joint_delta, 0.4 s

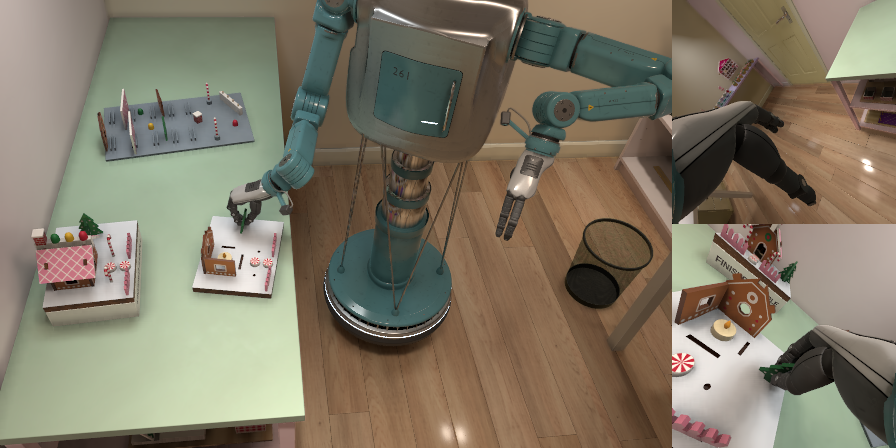R joints 18 8 -19 90 -34 -100 85, 459 -308 55, 3 -12 -99, 27 -95 13, 1, tips 15 39 124, 22 54 125, 4 56 125. L joints 118 78 -113 137 60 -68 65, 412 294 313, 0 0 -100, -100 0 0, 96, tips 15 12 123, 21 -106 124, 4 -106 125. Torso joints 378. Base. Camera 1337 255 1162, -64 -23 -73, -39 92 6

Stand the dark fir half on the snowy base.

R507505549510569501458499t501511496i499492497m500496498 L500501500500500500500500 B500500500
